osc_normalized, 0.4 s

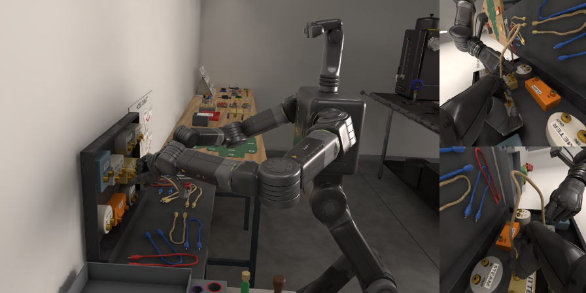R 603 87 977, 72 0 -70, 0 100 0, 0, tips 17 36 106, 19 54 108, 6 45 63, -10 43 55, -22 42 50. L 608 223 1042, 86 -9 -51, 17 98 11, 13, tips 18 -27 106, 17 -67 108, 6 -44 74, -10 -40 66, -21 -39 59. Base. Camera 326 1339 1513, 2 -96 -29, -100 -3 4

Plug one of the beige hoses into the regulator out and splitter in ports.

[0.021, 0.018, 0.045, 0.000, 0.000, 0.000, 1.00, 0.000, 0.000, 0.000, 0.000, 0.000, 0.000, 0.000, 0.000, 0.000, 0.000, 0.000, 0.000, 0.000, 0.000, 0.000, 0.000, 0.000, 0.000, 0.000, 0.000, 0.000, 0.72, 0.000, 0.000, 0.000, 0.000, 0.000, 0.000, 0.000, 0.000, 0.000, 0.000, 0.000, 0.000, 0.000, 0.000, 0.000, 0.000, 0.000, 0.000]
